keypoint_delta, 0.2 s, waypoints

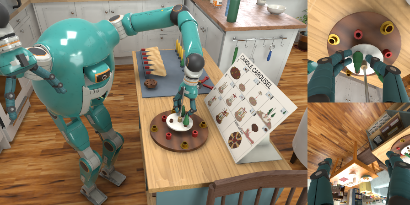R -320 389 529, 28 94 -20, 58 0 82, 126, tips 0 -75 146, 12 74 147, -12 74 147. L 134 648 802, -13 99 -7, 60 2 -80, 31, tips 0 25 145, 12 -24 147, -12 -24 147. Base. Camera 728, 0 60 80, 100 -1 0

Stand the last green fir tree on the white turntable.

L500497500503500496497500504t500500500i500499500m500500500 B500500500
